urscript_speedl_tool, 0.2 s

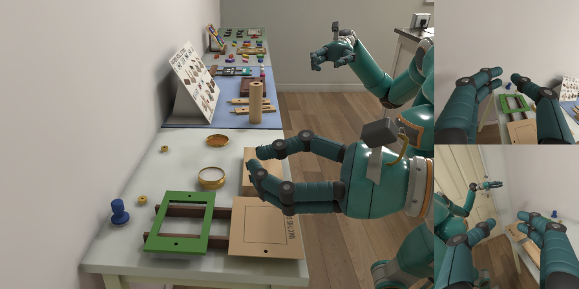R 294 230 862, -47 7 -88, -87 14 48, 36, tips 0 -27 145, 12 26 146, -12 26 146. L 51 205 325, -90 7 43, 39 -32 86, 14, tips 0 16 146, 12 -15 147, -12 -15 147. Base. Camera 563, -1 48 88, 100 3 0

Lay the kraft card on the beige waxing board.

speedl(in_tool([0.001, -0.002, -0.002, 0.00, 0.00, 0.00]), a=5) # right
rq_move(182) # right
set_thumb([0.000, 0.000, 0.000]) # right
set_index([0.000, 0.000, 0.000]) # right
set_middle([0.000, 0.000, 0.000]) # right
speedl(in_tool([0.000, 0.000, 0.000, 0.00, 0.00, 0.00]), a=5) # left
rq_move(228) # left
set_thumb([0.000, 0.000, 0.000]) # left
set_index([0.000, 0.000, 0.000]) # left
set_middle([0.000, 0.000, 0.000]) # left
set_base([-0.120, -0.135, -0.10])
